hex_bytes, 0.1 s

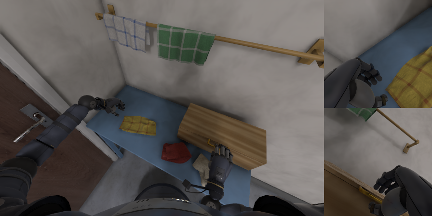R 248 571 196, 32 53 79, 24 -85 47, 28, tips 15 25 124, 21 68 125, 4 68 125, -13 69 122, -27 71 109. L -261 617 450, 10 99 0, -45 5 -89, 30, tips 15 -24 124, 21 -69 125, 4 -69 125, -13 -70 122, -28 -71 109. Base. Head 0 52. Camera 720, 0 79 61, 100 0 0

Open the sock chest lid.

80A7FB83E800800800B6B800800800800800800800800800800800800800800800800800800800800800B05800800800800800800800800800800800800800800800800800800800800
